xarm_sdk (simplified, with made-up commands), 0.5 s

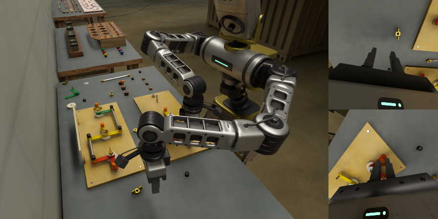R 338 118 932, 0 0 -100, 61 79 0, 13. L 560 239 947, 1 0 -100, -27 -96 0, 39. Base. Camera 738 610 1496, -41 -71 -58, -86 51 -1
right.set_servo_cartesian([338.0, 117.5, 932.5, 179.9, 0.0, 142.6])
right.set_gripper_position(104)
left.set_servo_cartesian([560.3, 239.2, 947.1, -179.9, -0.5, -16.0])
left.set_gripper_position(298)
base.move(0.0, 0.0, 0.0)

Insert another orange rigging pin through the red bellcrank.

right.set_servo_cartesian([339.8, 116.7, 928.2, 179.8, 0.1, 142.6])
right.set_gripper_position(50)
left.set_servo_cartesian([560.2, 239.2, 947.1, -179.9, -0.4, -15.9])
base.move(-0.2, 0.0, 0.0)
